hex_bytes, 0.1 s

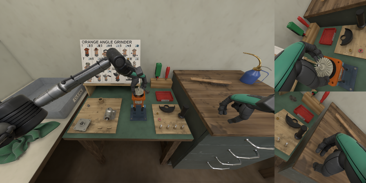R 363 315 224, 0 100 0, -3 0 100, 24, tips 15 27 125, 24 66 125, 6 66 126, -10 40 66, -22 39 59. L 8 316 395, 1 100 -2, -71 -1 -70, 48, tips 15 -14 124, 24 -77 125, 6 -77 125, -10 -42 56, -22 -42 51. Base. Head 0 31. Camera 519, 0 64 77, 100 0 0

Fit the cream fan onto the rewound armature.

800800800800800800C148008008008008008008008008008008008008008008007FE7FF820800800800A6F800800800800800800800800800800800800800800800800800800800800
